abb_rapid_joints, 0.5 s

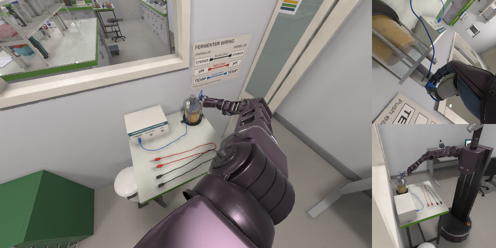R joints 27 72 -79 40 -129 -70 135, 443 -587 205, 93 -36 -3, 36 93 -1, 8, tips 11 29 104, 18 50 105, 6 50 105, -9 36 47, -18 35 43. Torso joints 768. Base. Head -48 51. Camera 100 -58 704, 43 -47 -77, -74 -67 0
MoveAbsJ [26.9,72.3,-79.0,39.8,-129.0,-70.1,134.7], vmax, fine, tool0;
g_MoveTo 7.6;
Set_thumb [11.2,29.4,103.8];
Set_index [18.0,49.7,105.4];
Set_middle [6.3,49.6,104.9];
Set_ring [-8.7,35.7,47.3];
Set_little [-18.1,34.7,42.8];
Set_torso [767.8];
Set_base [0.0,0.0,0.0];
Set_head [-47.9,50.6];

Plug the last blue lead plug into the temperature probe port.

MoveAbsJ [26.8,70.4,-79.3,36.5,-129.6,-71.0,135.8], vmax, fine, tool0;
g_MoveTo 0.0;
Set_thumb [17.9,64.0,83.3];
Set_index [16.5,30.6,95.6];
Set_middle [4.0,31.3,94.3];
Set_ring [-8.9,35.9,47.1];
Set_little [-17.8,34.7,42.7];
Set_base [0.1,-0.1,0.0];
Set_head [-47.7,50.6];
